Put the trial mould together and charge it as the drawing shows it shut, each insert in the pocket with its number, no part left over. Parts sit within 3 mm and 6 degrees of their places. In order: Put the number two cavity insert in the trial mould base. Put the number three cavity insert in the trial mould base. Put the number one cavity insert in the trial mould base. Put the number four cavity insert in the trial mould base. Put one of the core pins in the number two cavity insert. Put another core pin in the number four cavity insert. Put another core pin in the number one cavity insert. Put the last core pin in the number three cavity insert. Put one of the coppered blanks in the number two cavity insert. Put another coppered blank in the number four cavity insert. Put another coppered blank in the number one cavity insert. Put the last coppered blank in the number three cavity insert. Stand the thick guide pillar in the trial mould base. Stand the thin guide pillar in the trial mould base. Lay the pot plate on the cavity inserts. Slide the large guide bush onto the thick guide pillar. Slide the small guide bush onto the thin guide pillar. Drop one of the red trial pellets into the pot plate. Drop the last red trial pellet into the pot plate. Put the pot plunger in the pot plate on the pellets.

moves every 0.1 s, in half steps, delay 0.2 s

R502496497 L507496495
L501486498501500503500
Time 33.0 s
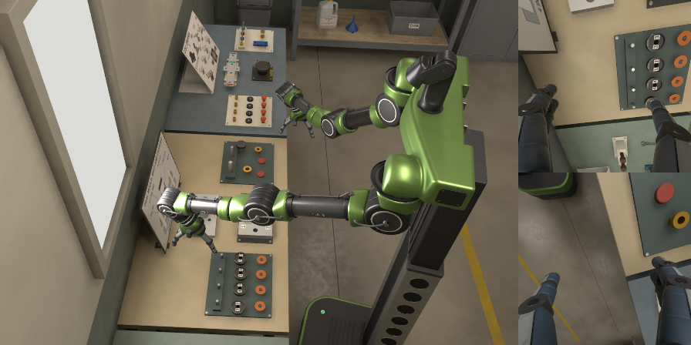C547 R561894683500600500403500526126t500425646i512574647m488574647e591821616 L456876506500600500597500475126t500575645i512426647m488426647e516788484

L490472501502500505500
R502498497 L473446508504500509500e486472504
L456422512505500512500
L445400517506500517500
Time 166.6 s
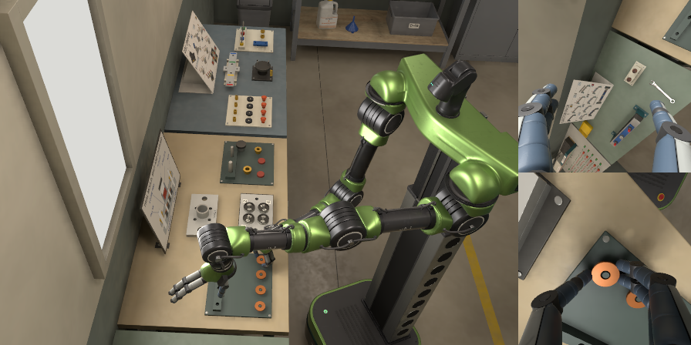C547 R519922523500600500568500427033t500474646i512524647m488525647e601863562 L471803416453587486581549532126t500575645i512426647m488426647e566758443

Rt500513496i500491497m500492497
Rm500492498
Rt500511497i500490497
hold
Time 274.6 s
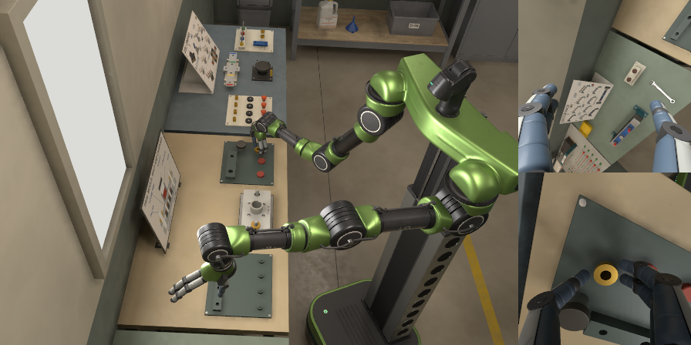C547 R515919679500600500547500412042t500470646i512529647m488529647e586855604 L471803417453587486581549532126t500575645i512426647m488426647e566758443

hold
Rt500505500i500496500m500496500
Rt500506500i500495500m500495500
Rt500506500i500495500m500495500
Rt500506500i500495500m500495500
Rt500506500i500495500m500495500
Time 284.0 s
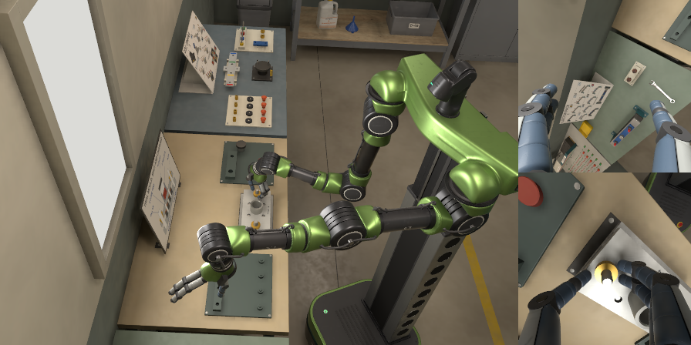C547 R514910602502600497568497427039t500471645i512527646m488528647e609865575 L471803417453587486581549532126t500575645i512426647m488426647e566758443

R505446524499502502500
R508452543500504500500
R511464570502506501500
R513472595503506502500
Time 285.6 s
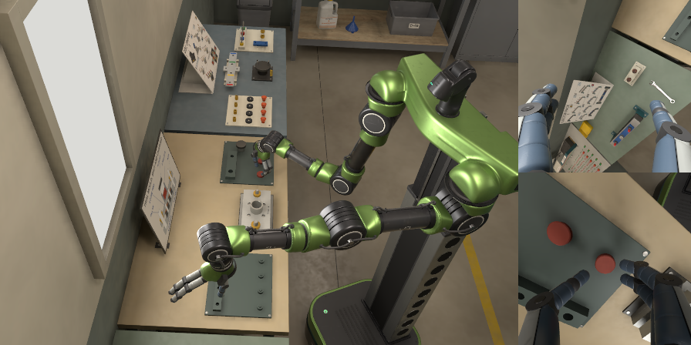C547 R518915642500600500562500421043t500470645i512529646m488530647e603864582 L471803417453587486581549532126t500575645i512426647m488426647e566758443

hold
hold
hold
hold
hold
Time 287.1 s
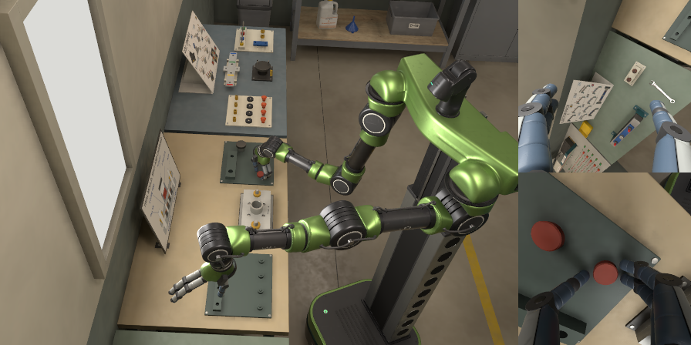C547 R518922642500600500562500421043t500470645i512529646m488530646e603864582 L471803417453587486581549532126t500575645i512426647m488426647e566758443

Rt500504500i500496500m500495500
hold
Rt500504500i500496500
Rt500504500i500496500m500496500
Rt500504500i500496500m500496500
Rt500504500i500496500m500496500
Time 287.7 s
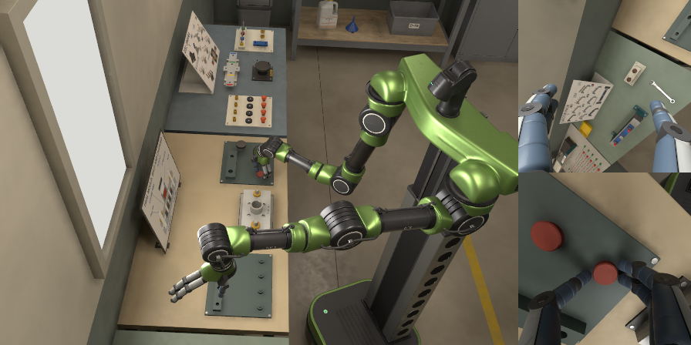C547 R518922642500600500562500421033t500475645i512525646m488525646e603864582 L471803417453587486581549532126t500575645i512426647m488426647e566758443

Rt500499500i500496500m500496500
Rt500501500i500499500m500499500
Rt500505499i500498499m500497499
Rt500509498i500496499m500496499
Rt500509497i500495498m500494498
Rt500509497i500494498m500493498
Ri500493499
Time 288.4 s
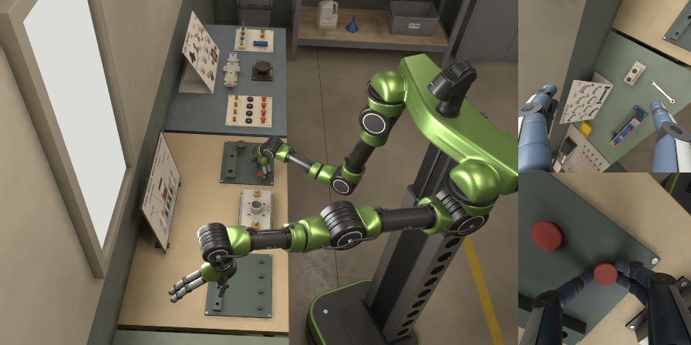C547 R518922642500600500562500421029t500477645i512523646m488523646e603864582 L471803417453587486581549532126t500575645i512426647m488426647e566758443

Rt500507498
hold
hold
R503490499
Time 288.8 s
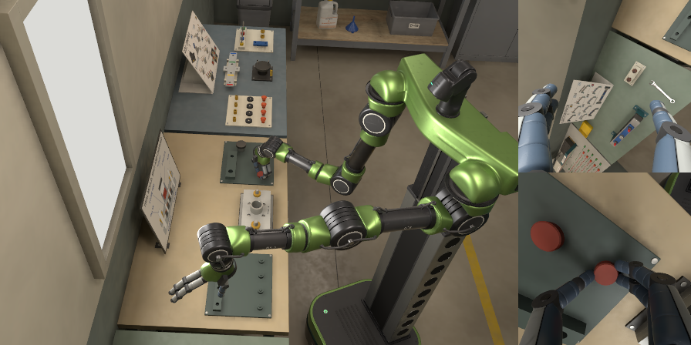C547 R518922642500600500562500421028t500478645i512522646m488523646e603864582 L471803417453587486581549532126t500575645i512426647m488426647e566758443

R501478498
R500452491
R500428479
R500412456
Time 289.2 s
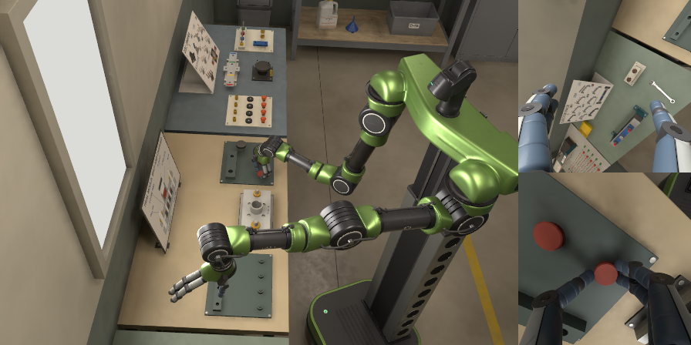C547 R518921642500600500562500421028t500478645i512522647m488523646e603864582 L471803417453587486581549532126t500575645i512426647m488426647e566758443

R496408434
R494416414
R493428399498500499500
R494444389
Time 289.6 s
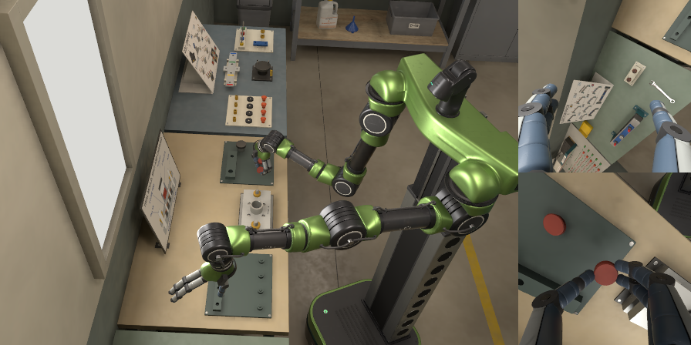C547 R518907634500600500562501421028t500478645i512522647m488523646e604864580 L471803417453587486581549532126t500575645i512426647m488426647e566758443

R492458383
R493474379
R492486376
R492496376498500499500
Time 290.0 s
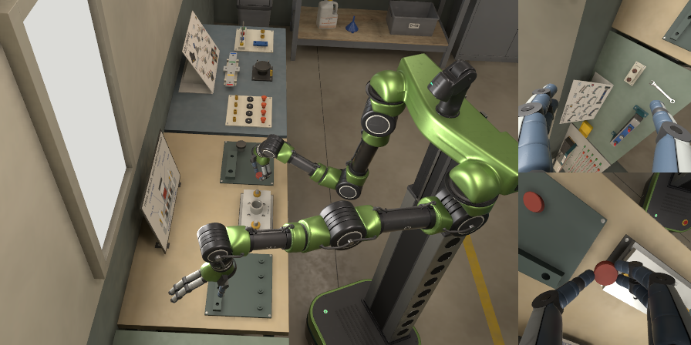C547 R516897615500600500562500421028t500478645i512522647m488523646e607865577 L471803417453587486581549532126t500575645i512426647m488426647e566758443

R492502376
R492504383
R493508395
R496510422
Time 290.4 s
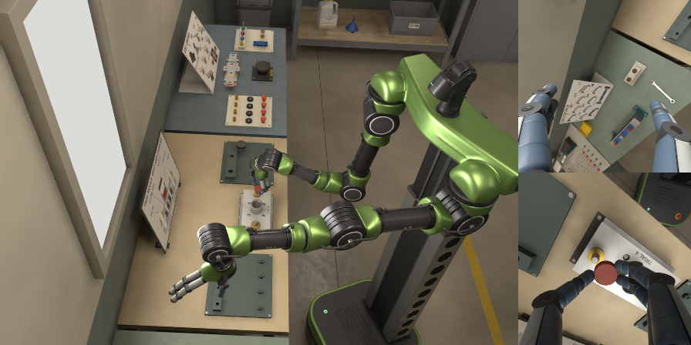C547 R514897592500600500562500421028t500478645i512522647m488523646e608865574 L471803417453587486581549532126t500575645i512426647m488426647e566758443

R497514448
R499516474
R500514488498500499500
R502508497
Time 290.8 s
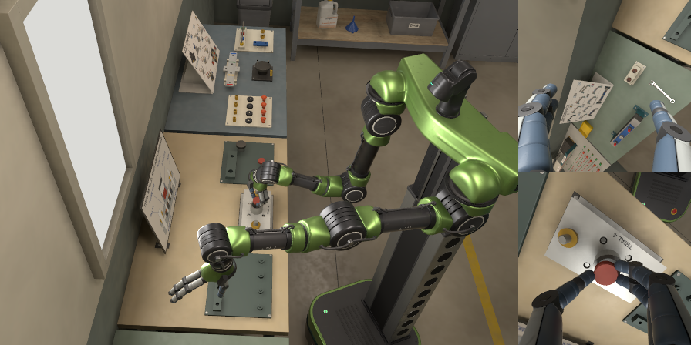C547 R513899581500600500562500421028t500478645i512522647m488523646e608865573 L471803416453587486581549532126t500575645i512426647m488426647e566758443

hold
hold
Ri500493498
hold
hold
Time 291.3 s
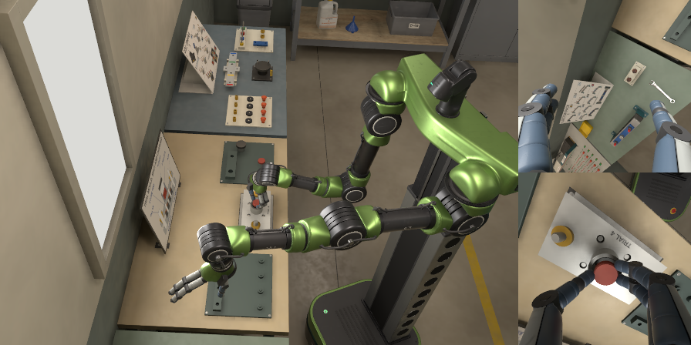C547 R513901580501600499562499421028t500478645i512522647m488523646e608865573 L471803416453587486581549532126t500575645i512426647m488426647e566758443

hold
hold
R501500503
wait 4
R503498499
hold
hold
R503498499499500497500
R503498499501500494500
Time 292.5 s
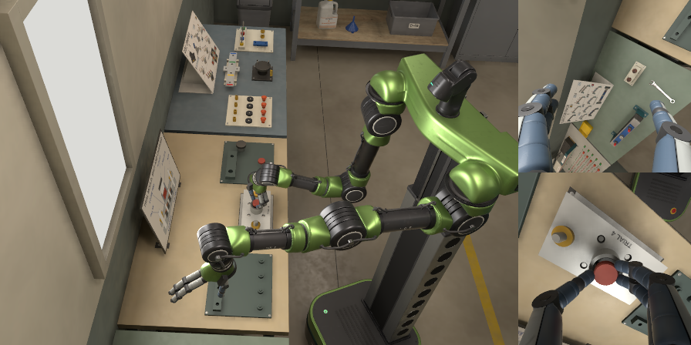C547 R513901580501600499562499421028t500478645i512522647m488523646e608865573 L471803416453587486581549532126t500575645i512426647m488426647e566758443

R503498499501500494500
hold
hold
R503500499
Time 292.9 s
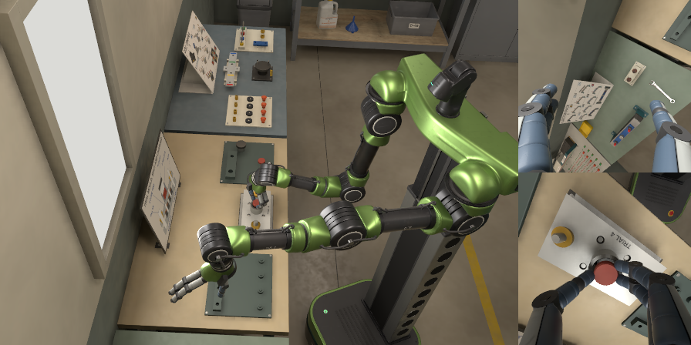C547 R513901580504600500561497421028t500478645i512522647m488523646e606865573 L471803416453587486581549532126t500575645i512426647m488426647e566758443

R503502499t500506499i500492497
hold
hold
hold
Rt500506498i500495498m500496499
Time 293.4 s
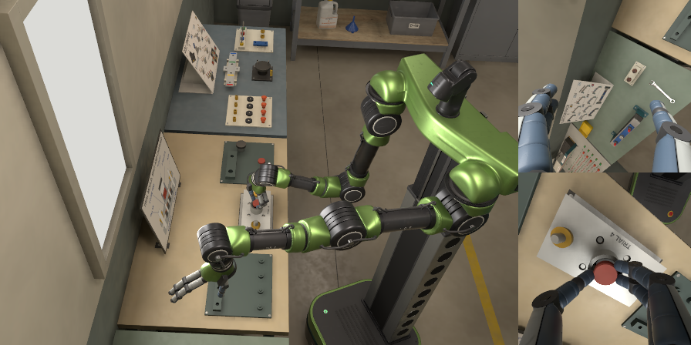C547 R513901580504600500561497421028t500477645i512521646m488522646e606865573 L471803416453587486581549532126t500575645i512426647m488426647e566758443

Rt500502500i500499500m500499500
Rt500499500i500501500m500501500
Rt500498500i500502500m500502500
Rt500496500i500503500m500503500
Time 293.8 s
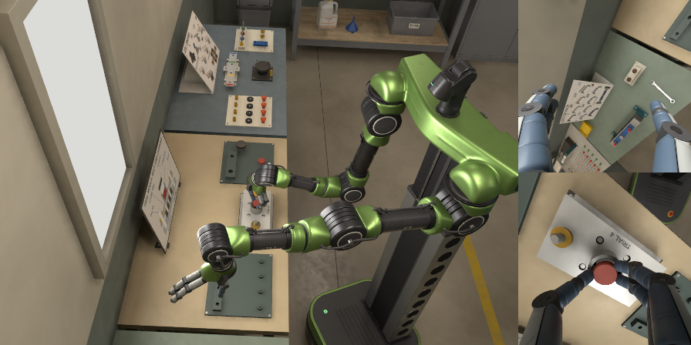C547 R513901580504600500561497421029t500477645i512522646m488523646e606865573 L471803416453587486581549532126t500575645i512426647m488426647e566758443

Rt500496500i500504500m500504500
hold
R502498501t500498500i500503500
hold
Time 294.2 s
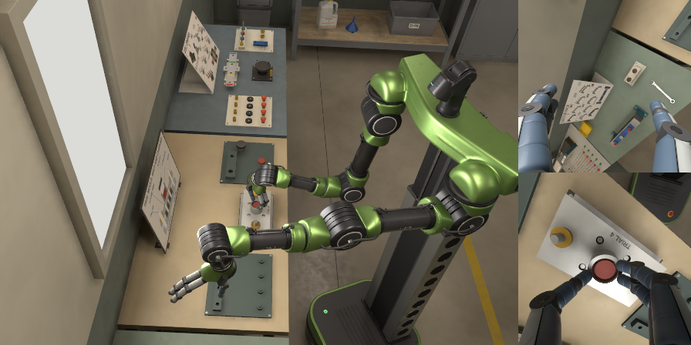C547 R513901580504600500561497421036t500472645i512526646m488526646e606865573 L471803416453587486581549532126t500575645i512426647m488426647e566758443

Rt500499500m500501500
hold
Ri500501500
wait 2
R503492499t500499500i500501500m500501500
R503486502
R503478515t500499500
R503474539t500499500m500501500
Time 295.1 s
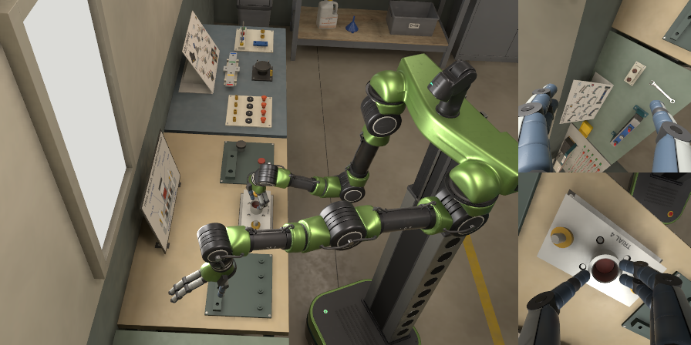C547 R513901580504600500561497421041t500470645i512529646m488528646e606865573 L471803416453587486581549532126t500575645i512426647m488426647e566758443

R507476573500502500500
R510480604
R512484626501504503500
R513488636501504503500
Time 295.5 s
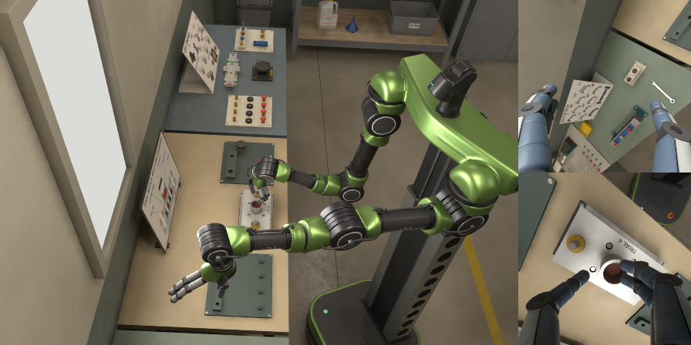C547 R514897588504600499561497421042t500470645i512529646m488529646e606865573 L471803416453587486581549532126t500575645i512426647m488426647e566758443

R514492639501504503500
R515496640502504501500
R515500640503504502500
R514508639503504504500
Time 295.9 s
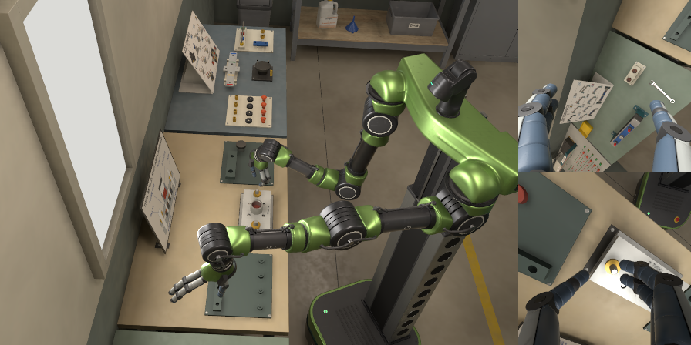C547 R515895611503600499559497420043t500469645i512529646m488529646e605865576 L471803417453587486581549532126t500575645i512426647m488426647e566758443

R513516636503504504500
R514526634501504503500
R513538631501504503500
R513550627503504504500
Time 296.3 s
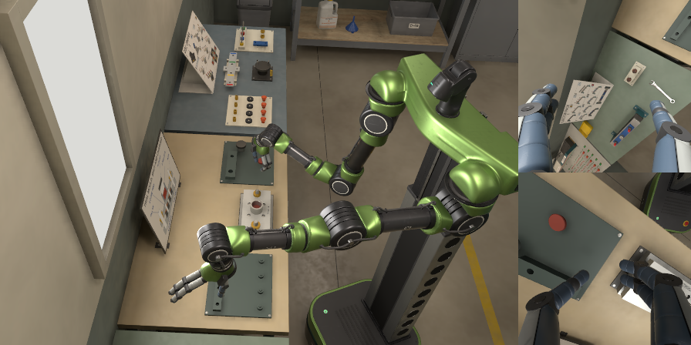C547 R517898637502600499557498418043t500469645i512529646m488529646e600863582 L471803417453587486581549532126t500575645i512426647m488426647e566758443

R513562615503504502500
R513570599503504502500
R508566571
R506556542
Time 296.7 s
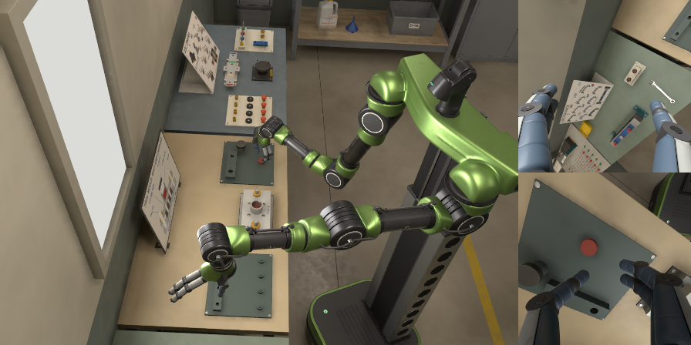C547 R519908658501600499555499417043t500469645i512529646m488529646e596862590 L471803417453587486581549532126t500575645i512426647m488426647e566758443

R503540520
R503526506
hold
hold
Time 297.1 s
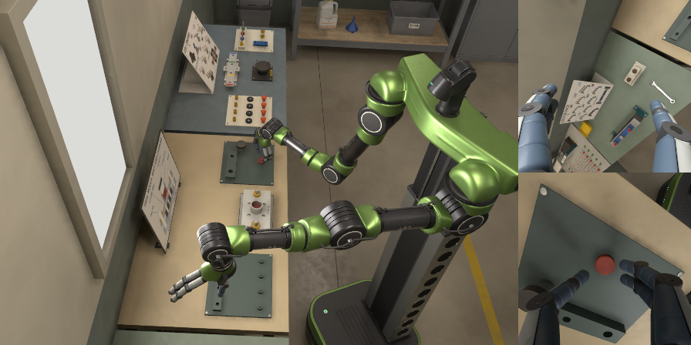C547 R519916664501600500555500416043t500469645i512529646m488529646e595861592 L471803417453587486581549532126t500575645i512426647m488426647e566758443

hold
hold
hold
hold
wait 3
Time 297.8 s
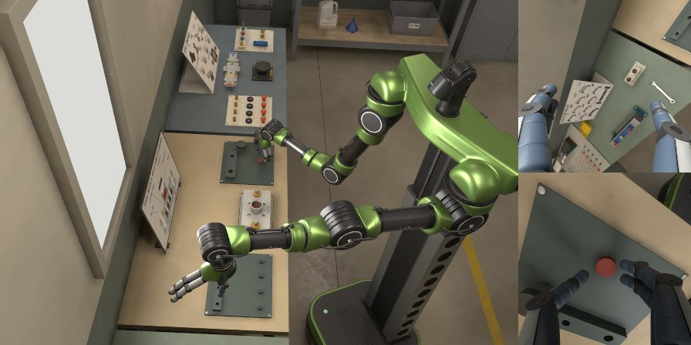C547 R520917664500600500555500416043t500469645i512529646m488529646e595861592 L471803417453587486581549532126t500575645i512426647m488426647e566758443

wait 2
R502508497
R502518497
R502526497
R503524499
R503518499499502502500
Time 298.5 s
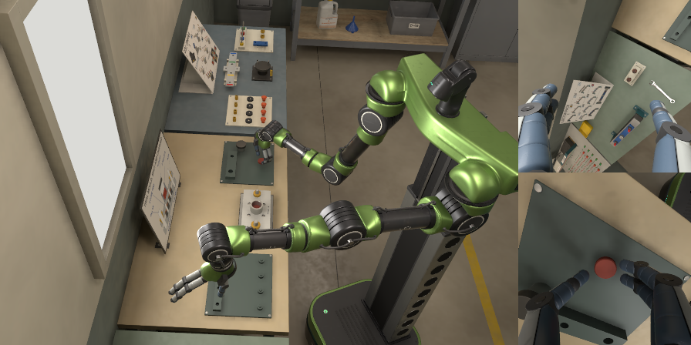C547 R520920663500600500555500416043t500469645i512529646m488529646e595861592 L471803417453587486581549532126t500575645i512426647m488426647e566758443

R503512499
hold
R503500499500500500500
hold
